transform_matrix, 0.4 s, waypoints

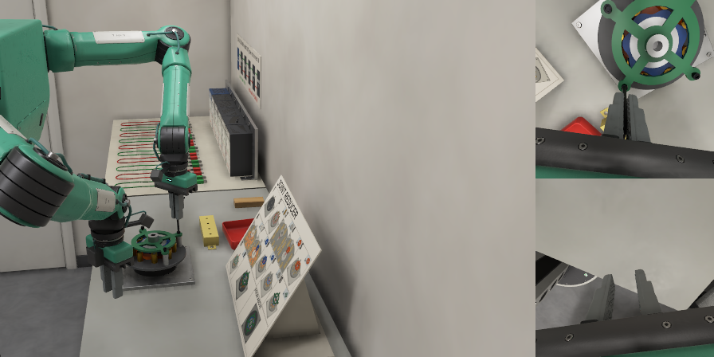R 348 -239 120, -1 0 -100, 70 -72 -1, 26. L 465 90 148, 0 0 -100, -81 59 0, 5. Base. Camera 609 -1414 843, 6 93 -37, 100 -6 1
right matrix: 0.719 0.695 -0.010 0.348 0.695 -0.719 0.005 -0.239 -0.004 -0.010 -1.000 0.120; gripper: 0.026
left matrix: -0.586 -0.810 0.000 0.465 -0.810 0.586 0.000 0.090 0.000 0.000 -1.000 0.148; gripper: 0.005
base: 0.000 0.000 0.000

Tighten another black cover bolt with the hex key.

right matrix: 0.719 0.695 -0.009 0.348 0.695 -0.719 0.006 -0.239 -0.003 -0.011 -1.000 0.121
left matrix: -1.000 0.015 -0.002 0.463 0.015 1.000 0.000 0.091 0.002 0.000 -1.000 0.148; gripper: 0.000
